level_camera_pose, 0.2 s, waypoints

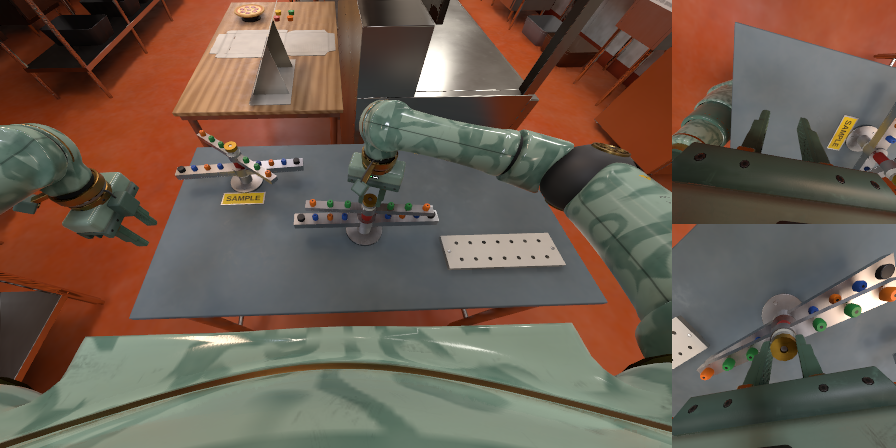R 84 462 346, 0 100 0, -96 0 27, 33. L -404 429 238, 2 100 0, -4 0 100, 39. Base. Camera 617, 0 86 51, 100 0 0
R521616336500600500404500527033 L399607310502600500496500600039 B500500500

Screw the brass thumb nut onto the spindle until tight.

R521615337500600500405500532000
